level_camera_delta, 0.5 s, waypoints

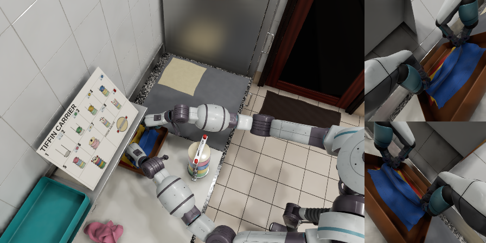R -195 1447 819, -37 92 15, -93 -37 -4, 0, tips 18 44 152, 30 58 153, 7 61 155. L -271 1446 648, -38 91 17, 60 38 -71, 0, tips 21 -45 153, 31 -59 154, 6 -57 153. Base. Camera 1519, 0 86 51, 100 0 0

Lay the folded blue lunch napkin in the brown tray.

R463525516501500503500t505522492i499488494m500492495 L462525517502500503500t503479492i497514494m500504497 B500500500
